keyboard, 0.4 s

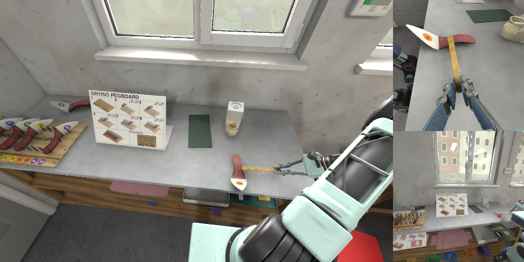R 400 716 374, -68 69 22, 6 -26 96, 13. Base. Head 6 49. Camera 762, 0 75 66, 100 0 0

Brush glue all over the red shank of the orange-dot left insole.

> a26 w30 k10 j1 x4
